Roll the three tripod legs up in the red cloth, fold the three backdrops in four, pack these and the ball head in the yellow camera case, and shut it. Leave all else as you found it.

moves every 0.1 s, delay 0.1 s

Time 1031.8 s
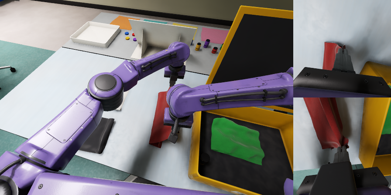C554 R534632301508600498598492483002e606547284 L539638368506600507598496483002e475576307 E506554

R516521498499500490500e492506509 L514515498508500492500
R513520498498500491500 L511515498508500492500
R511519498498500491500 L509515499507500493500
R509519499499500493500 L507514499506500494500
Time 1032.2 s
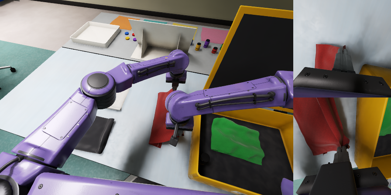C554 R539639300518598497597482484002e604549286 L544643367514598516598489482002e469577310 E506554

R507519498499500494500 L506514498504500496500
R506518499499500495500 L505513499504500496500
R506518499499499495500 L505514498504500497500
R506517499500500495500e492509508 L504513499504500497500
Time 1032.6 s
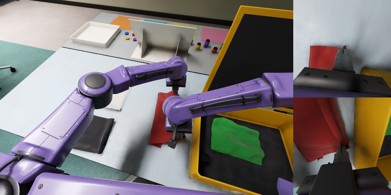C554 R541645299525597495595475484002e600550289 L546648367519596521597485481002e466579311 E506554

R505517498500500495500 L504513499504500497500
R505517499500500495500 L503513500503500496500
R504516499499500495500 L503513500504500496500
R504516499499500495500 L502512500504500496500
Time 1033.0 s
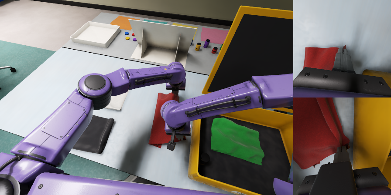C554 R543651299530595495594469484002e597553292 L547652367522594525597482481002e465580311 E506554

R503515500499500495500 L502511500504500497500e495507501
R502514499 L502510499503500497500
R502511500500500497500 L501508500502500498500
R501508500500500497500 L501505500502500498500
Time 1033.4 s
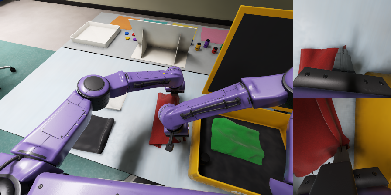C554 R544656299535594494592465484002e593555295 L548656367526592529596480480002e463582312 E506554

L500503500
hold
hold
R500500499 L500500500
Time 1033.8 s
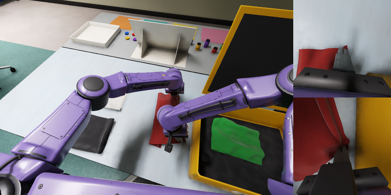C554 R544657299537593494591463484002e591556296 L548657367527591531596479480002e462583312 E506554

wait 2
R500500500500500500510 L500500500500500500507
R500500500500500500507
hold
R500500500500500500497 L501500500500500500497
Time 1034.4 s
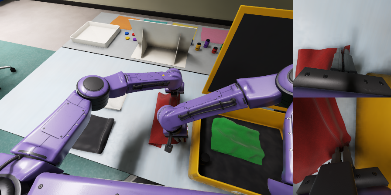C554 R544657299537593494591463484007e591556296 L548657367527591531596479480008e462583312 E506554

hold
R500500500500500500507
L500500500500500500509
hold
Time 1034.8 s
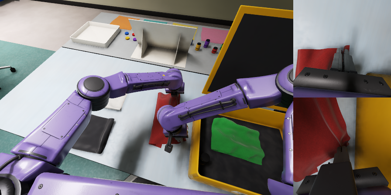C554 R544657299537593494591463484008e591556296 L548657367527591531596479480008e463583312 E506554

hold
hold
R500499500500500500508 L500499499500500500510
hold
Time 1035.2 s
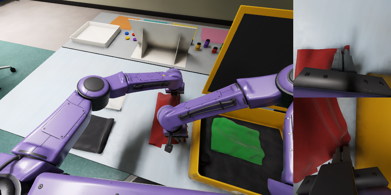C554 R544657299537593494591463484016e591556296 L548657367527591530596479480018e463583312 E506554

hold
L500500500
R500500500500500500509 L500500500500500500509
L501500500
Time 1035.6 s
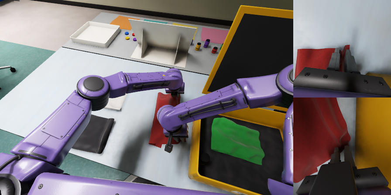C554 R545657299537593494591463484016e591556296 L548657366527591530596479480017e462583312 E506554

hold
hold
R500499500500500500507 L500500500500500500508
hold
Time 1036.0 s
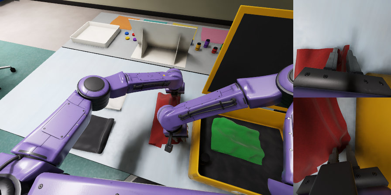C554 R545657299537593494591463484032e591556296 L548657366527591530596479480035e463583312 E506554

L501500500
hold
hold
hold
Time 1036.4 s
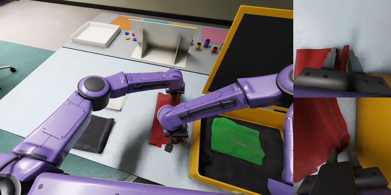C554 R545657299537593494591463484032e591556296 L549657367527591530596479480034e463583312 E506554

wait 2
R499496500 L499496499
R498491500500500501504 L499491499499500501503
R495481501500500503500e508491494 L497481498497500503500
R492473502501500505507e512487491 L494474496495500505510
R488469503501500507500e513486490 L491469493493500506500
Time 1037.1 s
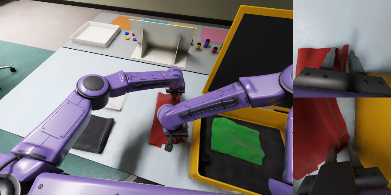C554 R544655299536593494592464484036e592554295 L548655366526592530596480480037e463581312 E506554

R483469505502500509514e512487490 L487470490491500508514
R478472509502501511500e511493492 L482472486490500509500
R473475515502501513514 L477475482488500510513
R468479521502501515500 L471478477488501511500
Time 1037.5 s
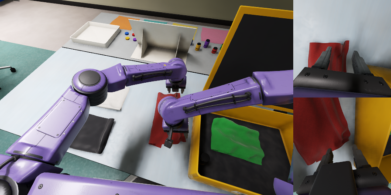C554 R540646300529596495594471484057e596550292 L545646364520595523597484481058e462576313 E506554

R464483527502500516510 L466482474487501511509e482488504
R463487529503500515500 L464486472488501511500
R465491529503500514504 L464490473489500509504
R471495524502500511500e496511506 L471494478491500507500
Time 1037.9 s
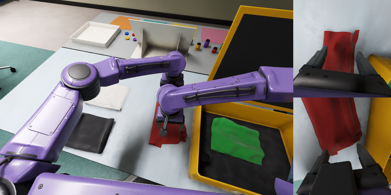C554 R530639307513599497598487483081e597551291 L536639357509599510598493482080e456571314 E506554

R479498518501500508500e498510505 L478498484493500506500
R488499510e497507504 L488500490
Re499504502 L494500495
hold
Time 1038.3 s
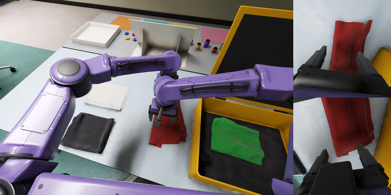C554 R520637315501600499598499483085e596554293 L527637350501600501598500482084e452569314 E506554

hold
hold
hold
R501503500 L501504500
R501507500 L501507499
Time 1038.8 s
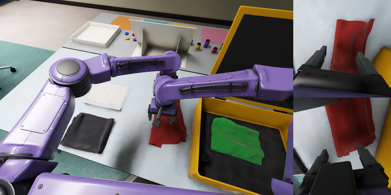C554 R520637315500600499598500483085e596555293 L526637349500600500598500482084e451568314 E506554

R501515501501501500500 L502515498
R502521502501501500503 L502521497500501500503
R503527502501502500500 L502527497
R503529501e500517504 L503530497e503518500
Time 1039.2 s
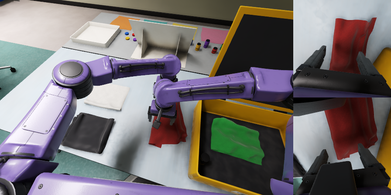C554 R520642316500600500598500482088e596556294 L527642349500600500598500482087e452570314 E506554

R502528500 L502529497500501499500
R501526500500501500500 L502526498
R500523500 L501523499
R500521500 L501521499
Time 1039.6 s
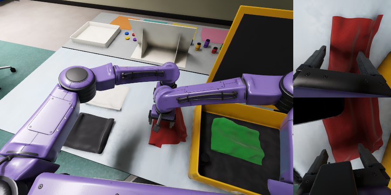C554 R521651316500600500598500480088e595561295 L527651348500600500598500481087e453575314 E506554

R500519500 L501519499
R500517500e500513502 L500517499
R500514500e499512502 L500514499
R500511500 L500511500
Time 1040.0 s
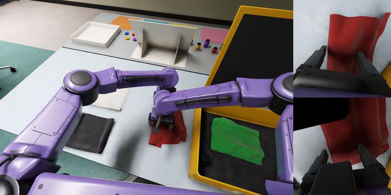C554 R521657316500600500598500480088e594565296 L528657348500600500598499481087e454579314 E506554

R500507500 L500507500
R500505500 L500505500
hold
R500501500
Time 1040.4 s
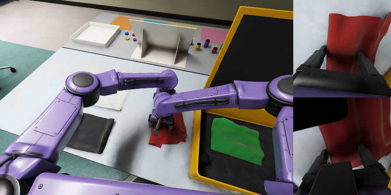C554 R521660316500600500598500480088e593568297 L528660348501600500598499481087e455580314 E506554

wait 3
R500501500 L500500499
L500501500
R500502500 L500502500
L500502500
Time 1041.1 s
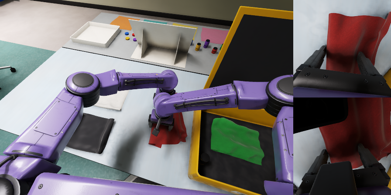C554 R521661316500600500598500480088e593568297 L528661348501600500598499481087e455581314 E506554

R500502500 L500502500
R500502500 L500502500
L500502500
R500502500500500500494 L500502500500500500494
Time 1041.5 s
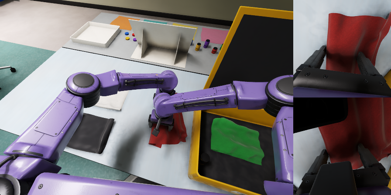C554 R521661316500600500598500480088e593568297 L528661348501600500598499481087e455581314 E506554

L500502500
L500502500
L500502500
R500500499500500500494 L500502500500500500494
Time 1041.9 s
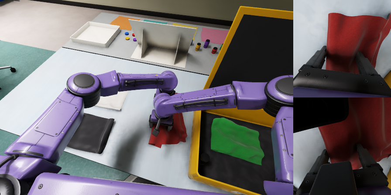C554 R521662316500600500598500480082e593568297 L528662348501600500598499481081e455581314 E506554

R500501500
hold
hold
R500501500
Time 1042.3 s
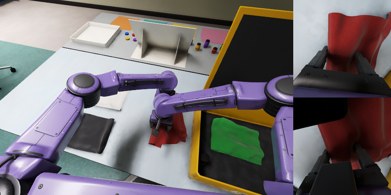C554 R521662316500600500598500480076e593568297 L528662348501600500598499481075e455581314 E506554

hold
R500502500
hold
hold
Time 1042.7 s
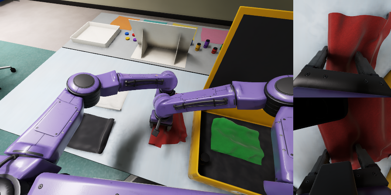C554 R521662316501600500598499480076e593568297 L528662348501600500598499481075e455581314 E506554

R500501500500500501500
hold
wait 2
R500502500 L500501500
hold
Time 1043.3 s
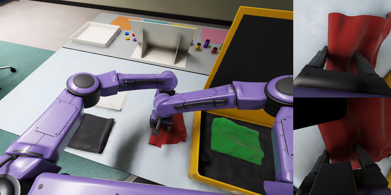C554 R521662316500600500598500480076e593568297 L528662348501600500598499481075e455581314 E506554

hold
R500501500
L500502500
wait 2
R500502500
L499501500
hold
R500501500
L500502500
hold
R500502500500500500494 L500502500500500501494
hold
R499501500 L500501500
